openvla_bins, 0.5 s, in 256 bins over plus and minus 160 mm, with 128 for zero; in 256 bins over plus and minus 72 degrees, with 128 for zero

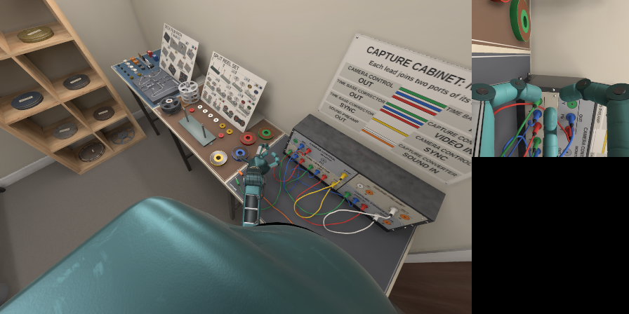R 162 -29 802, 57 -62 55, 46 -32 -83, 26, tips 0 -21 137, 19 11 136, -18 10 136. Base. Camera 1614, 0 -55 -84

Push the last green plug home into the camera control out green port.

87 149 108 96 156 53 46 128 128 128 128 128 128 128 128 128 128 128 128
